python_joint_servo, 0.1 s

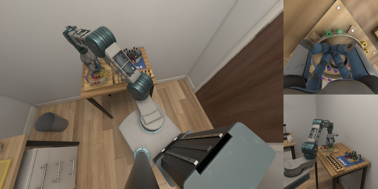R joints 12 -33 39 73 13 72 -148, 658 98 61, -4 -9 -100, -92 39 0, 19, tips 0 -18 157, 14 0 157, 0 20 156, -10 0 156. Torso joints 511. Base. Camera -9 125 651, 37 -27 -89, -59 -81 0
arm.servo_j([0.202, -0.570, 0.680, 1.266, 0.224, 1.256, -2.579])
arm.gripper.move(0.019)
arm.move_thumb(0.000, -0.018, 0.157)
arm.move_index(0.014, 0.000, 0.157)
arm.move_middle(0.000, 0.020, 0.156)
arm.move_ring(-0.010, 0.000, 0.156)
torso.move(0.511)
base.move(0.000, 0.000, 0.000)

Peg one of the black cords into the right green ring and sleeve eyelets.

arm.servo_j([0.198, -0.566, 0.679, 1.257, 0.230, 1.270, -2.586])
arm.gripper.move(0.004)
arm.move_thumb(0.000, -0.013, 0.155)
arm.move_index(0.006, 0.000, 0.153)
arm.move_middle(0.000, 0.015, 0.153)
arm.move_ring(-0.005, 0.000, 0.153)
